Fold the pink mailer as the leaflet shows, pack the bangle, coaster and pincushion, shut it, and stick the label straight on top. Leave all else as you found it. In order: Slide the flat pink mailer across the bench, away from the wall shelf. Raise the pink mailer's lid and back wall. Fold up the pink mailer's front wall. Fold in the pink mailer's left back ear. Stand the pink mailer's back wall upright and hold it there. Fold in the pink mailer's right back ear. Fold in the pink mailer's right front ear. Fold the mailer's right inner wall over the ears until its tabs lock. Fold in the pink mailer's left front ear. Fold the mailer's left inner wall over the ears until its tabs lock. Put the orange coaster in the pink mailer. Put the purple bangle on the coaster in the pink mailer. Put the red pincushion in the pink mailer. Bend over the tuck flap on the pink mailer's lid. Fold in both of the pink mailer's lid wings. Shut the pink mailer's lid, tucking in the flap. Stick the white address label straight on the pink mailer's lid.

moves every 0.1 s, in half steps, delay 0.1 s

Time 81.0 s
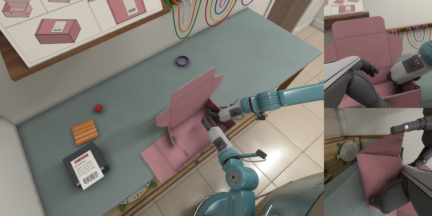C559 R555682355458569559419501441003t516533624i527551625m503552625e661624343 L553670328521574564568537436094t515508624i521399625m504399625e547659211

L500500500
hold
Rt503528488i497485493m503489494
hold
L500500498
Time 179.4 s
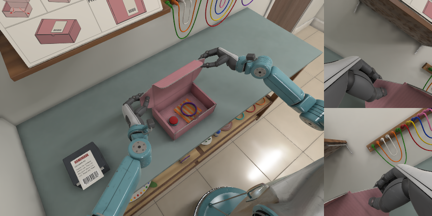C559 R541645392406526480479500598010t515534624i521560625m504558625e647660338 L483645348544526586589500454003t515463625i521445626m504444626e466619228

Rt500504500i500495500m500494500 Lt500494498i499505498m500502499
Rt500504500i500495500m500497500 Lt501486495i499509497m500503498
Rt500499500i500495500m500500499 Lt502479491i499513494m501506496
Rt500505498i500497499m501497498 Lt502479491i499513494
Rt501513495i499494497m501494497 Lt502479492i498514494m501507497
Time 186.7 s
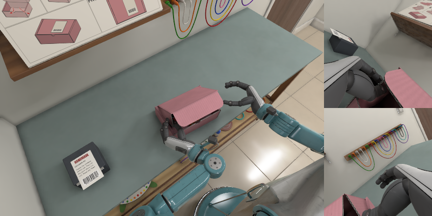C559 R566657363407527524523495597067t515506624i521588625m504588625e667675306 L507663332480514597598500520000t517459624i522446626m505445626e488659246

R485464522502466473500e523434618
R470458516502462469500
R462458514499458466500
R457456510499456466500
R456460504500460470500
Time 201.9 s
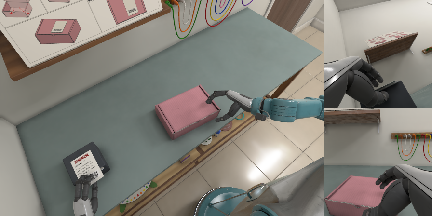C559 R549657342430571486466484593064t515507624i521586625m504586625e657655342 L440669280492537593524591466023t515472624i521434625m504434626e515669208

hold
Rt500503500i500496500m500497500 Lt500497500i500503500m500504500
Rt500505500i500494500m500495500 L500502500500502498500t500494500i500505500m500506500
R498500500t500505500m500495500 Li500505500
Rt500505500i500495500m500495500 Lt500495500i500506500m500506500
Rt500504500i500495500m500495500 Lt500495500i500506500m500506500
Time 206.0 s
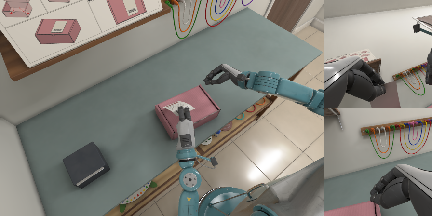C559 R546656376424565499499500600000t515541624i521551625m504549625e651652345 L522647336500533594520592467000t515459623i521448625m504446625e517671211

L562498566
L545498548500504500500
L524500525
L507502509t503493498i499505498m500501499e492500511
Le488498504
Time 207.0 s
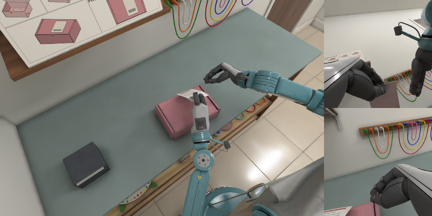C559 R546655377424564500500500600000t515541624i521551625m504549625e651652345 L534647349502531595521593469000t515459624i520448625m504446625e518676229

R482504488 L500536500506496485500
R462508477 L500534500e515500492
R449512469 L499528496499500496500e487498492
R449512469 L503526493497500496500
R451512469 L505526491491500495500e510498484
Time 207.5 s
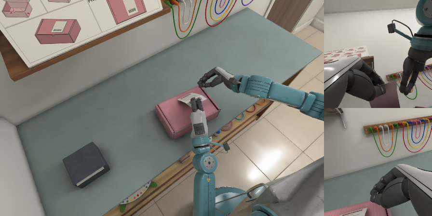C559 R538657372424564500500500600000t515541624i521551625m504549625e645654344 L533655348503528596530591473000t515459624i520448625m504446625e532678226

R453512468 L506528489487500492500e532498481
R458516472 L506526489487500492500e526498482
R466522477 L505522491489500495500e508498487
R478530485 L503514495e499498492
R487532494 L502506498
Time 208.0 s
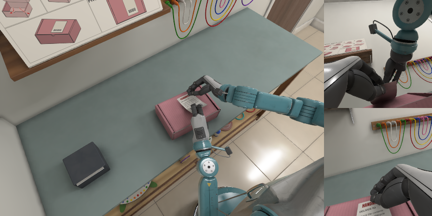C559 R528662365424564500500500600000t515541624i521551625m504549625e634656340 L535662346505536593535587464000t515459624i520448625m504446625e536678222

R493530505
R492526513
R492522515
R492524513
R493524509t500504499m500505503 Lt502492497i500507497
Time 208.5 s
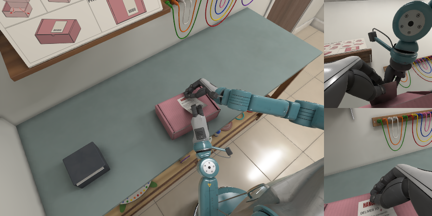C559 R526667367423564500500500600000t515540624i521551625m505543621e633657338 L535662346505537593535587464000t515459624i520448625m504446625e535678222

Lt503490497m500502500
R500520502 Lt503489496i500508496m500503499
Rm499508505 Lt502491497i499507497m500502499
Lt502493498i499506498
Lt501497499i500503499m500501500
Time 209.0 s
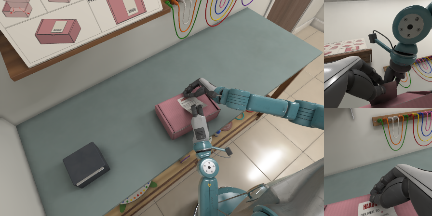C559 R525667368423563500500500600000t516540624i521551625m505542620e632657338 L535662346505537593535587464000t515458624i521448625m504446625e535678222

Lt501500500i501500500m500500501
Lt500501500i500499500m500499500
Lt500502500i500498500m500498500
Lt500502500i500498500m500497500
Lt500503500i500497500m500496500
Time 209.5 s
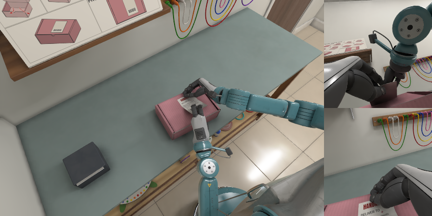C559 R525667368423563500500500600000t516541624i521551625m505542619e632657338 L535662346505537593535587464000t515461624i521447625m504444625e535678222

Lt501506500i500493500m500495500
Rt500503498 Lt501507500
Lt501507500
Lt501506500
Rt500503499
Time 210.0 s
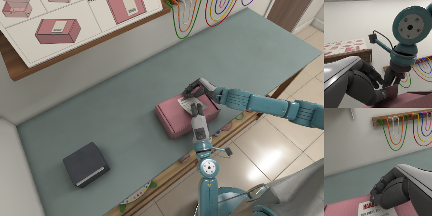C559 R525667368423563500500500600000t516540624i521551625m505542619e632657338 L535662346505537593535587464014t514468624i521440625m504439625e535678222

Lt502502500
Lt502500501
hold
Lt502499501
Lt502499500
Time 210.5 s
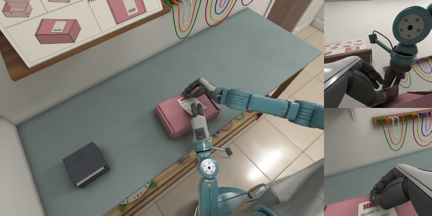C559 R525667368423563500500500600000t516540624i521551625m505542619e632657338 L535662346505537593535587464016t514470625i521439625m504439625e535678222

L502502500500500498500t502498500
L503504495e489500495
L507502491500500498500t502498500e480498491
L506500485t501498500e482494486
L508502483t499499500e491494483
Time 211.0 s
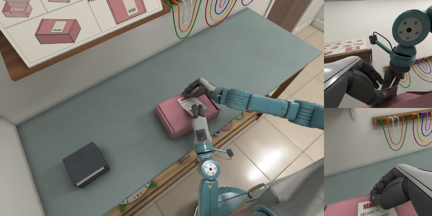C559 R525667368423563500500500600000t516540624i521551625m505542619e632657338 L536662344505537593536586464014t516468625i521439625m504439625e534678221

L510502482e497494482
L510502486
L506500489
L503500493
hold
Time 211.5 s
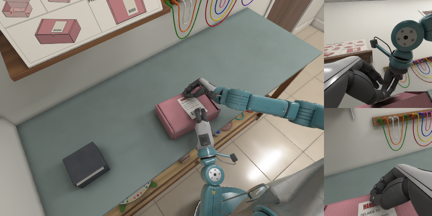C559 R525667368423563500500500600000t516540624i521551625m505542619e632657338 L538662340505537593536586464014t515468625i521439625m504439625e533676216

hold
hold
hold
L498502502
hold
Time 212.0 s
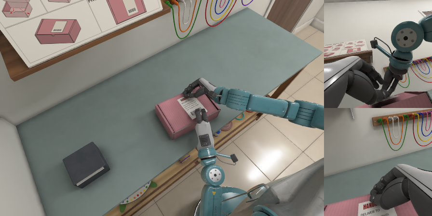C559 R525667368423563500500500600000t516540624i521551625m505542619e632657338 L539662340505537593536586464014t515468625i521439625m504439625e533676216

L498502502
hold
hold
R508504489500502498500e504502501 L478500491
R515490476e506502501 L456498478
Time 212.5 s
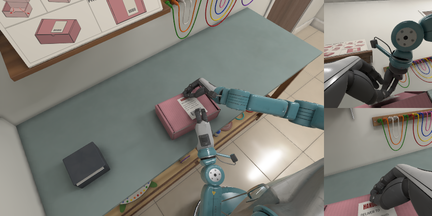C559 R525667367423563500500500600000t516540624i521551625m505543620e632657338 L538662340505537593536586464014t515468625i521439625m504439625e533676216

R519482465500502498500e508504497 L437496469500496500500
R518480459e507506493 L426492464500492500500
R518492457e509512491 L419488467500486500500
R517510461e512516486 L415486470500482500500
R512522474e512516486 L417486473500480500500
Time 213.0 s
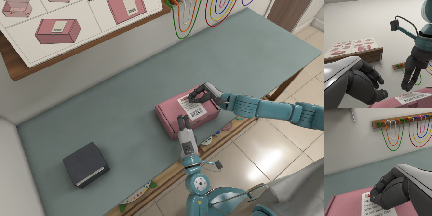C559 R530664358423564501501500600000t515541624i521551625m504550624e634659337 L520660332499537593538586466014t515468625i521439625m504439625e523672208

R506526485e510512488 L426486476500480500500
R501520494 L441492482500484500500
R499514496 L456494486500488500500
R499502496 L475498494
R503488492m500499501 L492498497500496500500
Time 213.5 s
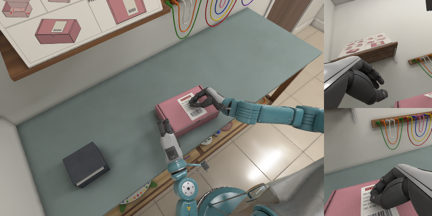C559 R531666355423564501501499600000t515541624i521551625m504550624e636661335 L503658326486537592542586472014t515468625i521439625m504439625e521669204

R509482480 L500500500
R516482469m500499500
R517498465
R516512469e513510490
R511524480e515508492
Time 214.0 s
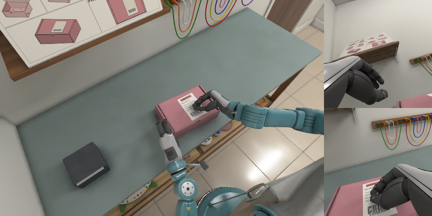C559 R534664349423564501501500600000t515541624i521551625m504549625e637662333 L503658326485537592543586472014t515468625i521439625m504439625e521669204

R507526491
R502520498
hold
hold
R502492498m500501501 Lt500503500i500497500m501497500
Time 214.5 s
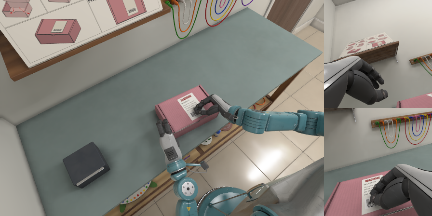C559 R535667347423563501501499600000t515541624i521551625m504548624e639664332 L503658326485537592543586472014t515468625i521439625m504439625e521669204

R504472499t501497500i500503500m500506501 Lt500508500i500491500m501492500
R511456508500504500500t501487501i501514501m500517502 Lt500511500i500489500m500489500
R523454519500508500500t501481501i501518501m500520501
R541462532500514500500t500483501i500518500m500515500e515488520
R559470546500518500500m500510500e529488520
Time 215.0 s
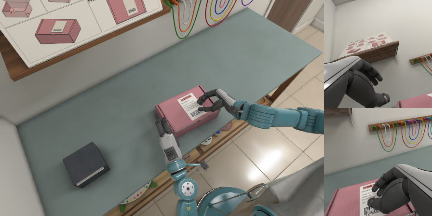C559 R539659350423564504505500600022t516527625i522565626m504565626e638662334 L503658326485537592543586472034t515478625i521429625m504428625e521669204

R573472556500524500500t499496500m500505500e539490517
R579472559500526500500e542490514
R580472561500526500500e540490514
R577472560500526500500e538488515
R564476549500522500500
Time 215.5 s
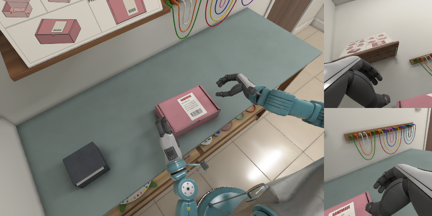C559 R558651365426564520526500597036t515521625i522572625m504572626e648660338 L503658326485537592543586472036t515479625i521428625m504428625e521669204

R546482536500516500500
R523492519500508498500
hold
hold
hold
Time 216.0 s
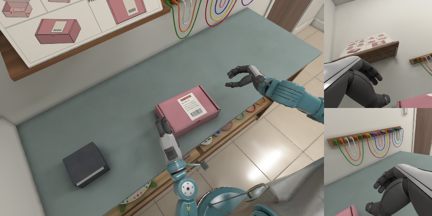C559 R566648372428565527535500594036t515521625i522572625m504572626e652658340 L503658326485537592543586472036t515479625i521428625m504428625e521669204

hold
hold
hold
hold
hold
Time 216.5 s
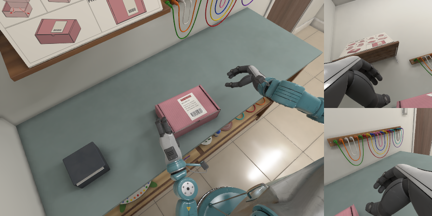C559 R566648371428565527535500594036t515521625i522572625m504572626e652658340 L503658326485537592543586472036t515479625i521428625m504428625e521669204

hold
hold
hold
hold
hold
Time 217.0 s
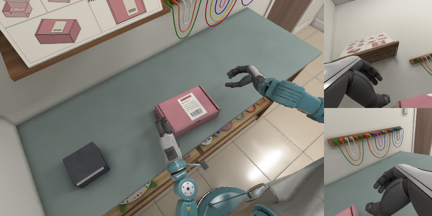C559 R566648371428565527535500594036t515521625i522572625m504572626e652658340 L503658326485537592543586472036t515479625i521428625m504428625e521669204

done
